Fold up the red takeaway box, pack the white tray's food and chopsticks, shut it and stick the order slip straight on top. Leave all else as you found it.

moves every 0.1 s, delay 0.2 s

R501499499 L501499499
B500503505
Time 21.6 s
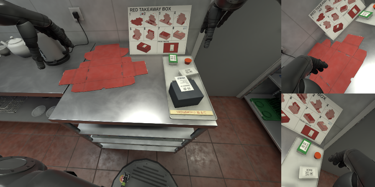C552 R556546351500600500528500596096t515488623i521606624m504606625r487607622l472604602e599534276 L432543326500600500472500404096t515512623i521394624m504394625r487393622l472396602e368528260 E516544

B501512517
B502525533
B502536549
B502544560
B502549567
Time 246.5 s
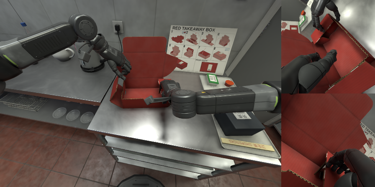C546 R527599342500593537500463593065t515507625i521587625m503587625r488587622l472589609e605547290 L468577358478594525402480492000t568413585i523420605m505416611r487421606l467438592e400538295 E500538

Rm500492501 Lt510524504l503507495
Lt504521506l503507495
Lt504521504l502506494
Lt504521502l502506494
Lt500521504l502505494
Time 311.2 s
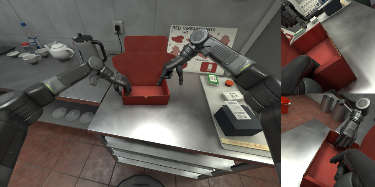C547 R536589352500597476400500499071t515488623i516604624m506544576r490540566l479539560e591554298 L476613354513599493401513500005t516465623i520445625m504445625r488443621l473442609e404567297 E500538

R441496487519495502500e492497504 L500500500494500500500
R440496487520495502500e488497506 L500499500494500500500
R441497486519495503500e484499507 L500499500494500500500i500505498m501503499
R441497486519494503500e480498508 L500499500
R444498487519494502500e478497508
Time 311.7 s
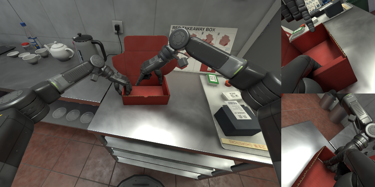C547 R506586348498600509400499490071t515488623i516604624m506544575r490540566l479539560e588552299 L476613354513597482401513499005t516466624i521446625m504446624r487442621l473442609e408567299 E500538

R452505489516495502500e479500508
R462513491512497502500
R479524495507498501500
R493531497503499501500
R501531499
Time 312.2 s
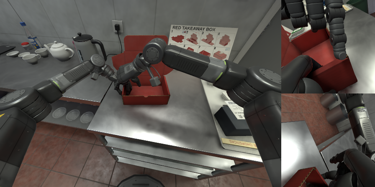C547 R482588344494594534402500482071t515488623i516604624m506544575r490540566l479539560e579551303 L476613354513597480401513498005t516466624i521446625m505446625r487442621l473442609e410567300 E500538

R502526499
R501515498
hold
hold
hold
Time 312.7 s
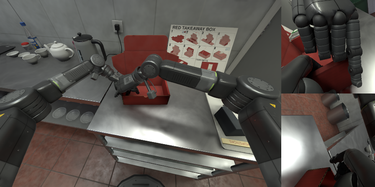C547 R481600343493593535402500481071t515488623i516604624m506544575r490540566l479539560e578559302 L476613354513597480401513498005t516466624i521446625m505446625r487442621l473442609e410567299 E500538

hold
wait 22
R500504502501500500500
R500508504 Lt501493498i499504498m500502499
R500510503501500500500
R500507501
